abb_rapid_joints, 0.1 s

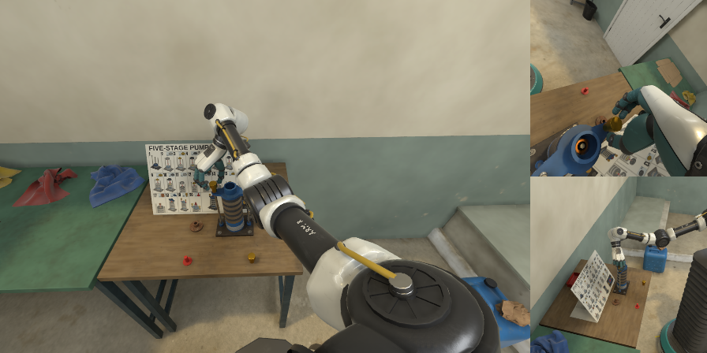R joints 59 18 50 49 -107 -80, 592 -297 244, 1 0 -100, 16 99 1, 32, tips 15 24 124, 24 71 125, 6 71 126, -10 40 66, -22 40 59. Torso joints 444. Base. Head -42 41. Camera 57 -61 756, 56 -50 -65, -67 -75 0
MoveAbsJ [59.0,18.0,50.4,49.1,-107.2,-80.2], vmax, fine, tool0;
g_MoveTo 31.9;
Set_thumb [15.3,23.6,124.2];
Set_index [23.7,70.6,125.4];
Set_middle [6.1,70.5,125.7];
Set_ring [-9.8,40.3,66.0];
Set_little [-21.6,39.5,59.3];
Set_torso [444.2];
Set_base [0.0,0.0,0.0];
Set_head [-41.7,40.6];

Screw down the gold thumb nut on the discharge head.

g_MoveTo 25.5;
Set_thumb [15.3,28.6,124.2];
Set_index [23.7,65.6,125.4];
Set_middle [6.1,64.5,124.7];
Set_ring [-9.8,40.4,65.9];
Set_little [-21.1,39.5,58.6];
Set_base [0.0,-0.2,0.0];
